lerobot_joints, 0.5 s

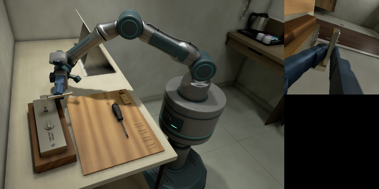R joints 38 60 71 82 98 -42, 681 -195 148, 45 89 -1, 0 1 100, 11. Torso joints 94. Base. Camera 881 483 658, -56 -58 -59, -77 63 11
{"j1.pos": 37.7, "j2.pos": 59.7, "j3.pos": 71.5, "j4.pos": 82.3, "j5.pos": 97.9, "j6.pos": -42.1, "grip.pos": 12, "t1.pos": 93.7, "forward.pos": 0.0, "left.pos": 0.0, "turn_left.pos": 0.0}

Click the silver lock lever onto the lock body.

{"j1.pos": 37.6, "j2.pos": 60.8, "j3.pos": 71.0, "j4.pos": 83.0, "j5.pos": 98.5, "j6.pos": -42.0, "grip.pos": 0, "t1.pos": 93.8, "forward.pos": 0.0, "left.pos": 0.1, "turn_left.pos": 0.0}
